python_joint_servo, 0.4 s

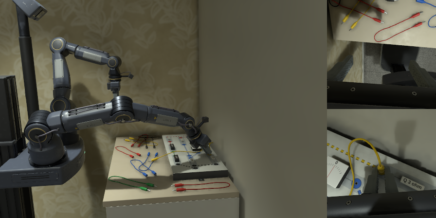R joints 0 79 24 38 -36 35 -13, 789 -34 856, 53 33 -78, 51 -86 -1, 11. L joints -8 -2 -2 112 -21 74 12, 341 255 1067, 0 0 -100, 0 -100 0, 110. Torso joints 511. Base. Camera 463 -1474 1371, 8 98 -20, 100 -9 -3
right.servo_j([0.000, 1.380, 0.417, 0.661, -0.635, 0.606, -0.233])
right.gripper.move(0.011)
left.servo_j([-0.144, -0.042, -0.040, 1.952, -0.365, 1.288, 0.217])
left.gripper.move(0.110)
torso.move(0.511)
base.move(0.000, 0.000, 0.000)

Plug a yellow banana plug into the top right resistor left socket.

right.servo_j([-0.001, 1.381, 0.415, 0.661, -0.635, 0.605, -0.231])
right.gripper.move(0.000)
left.servo_j([-0.144, -0.041, -0.041, 1.953, -0.365, 1.286, 0.217])
